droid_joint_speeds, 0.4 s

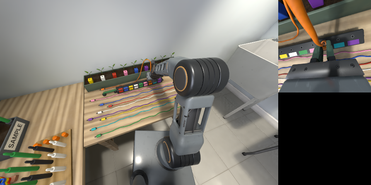R joints -8 19 113 18 17 -23, 560 86 70, 50 16 -85, 28 -96 -2, 13. Torso joints 343. Base. Head 1 53. Camera 13 168 603, 60 1 -80, 2 -100 0

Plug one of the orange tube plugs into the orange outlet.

[0.00, 0.06, -0.02, -0.05, 0.02, 0.05, 1.00, -0.001, 0.000, 0.000, 0.000, 0.00, 0.00]
